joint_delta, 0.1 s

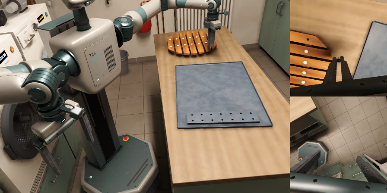R joints -4 113 17 124 -65 87 -143, 402 -450 243, 0 0 -100, 0 -100 0, 128. L joints 71 96 -71 97 -87 90 53, 398 694 90, -1 -1 -100, 79 -62 0, 14. Torso joints 669. Base. Camera 901 -672 791, -51 62 -60, 82 56 -12

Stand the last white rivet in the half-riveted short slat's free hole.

R499501500500500500500500 L487510501394499491385486 B500500500
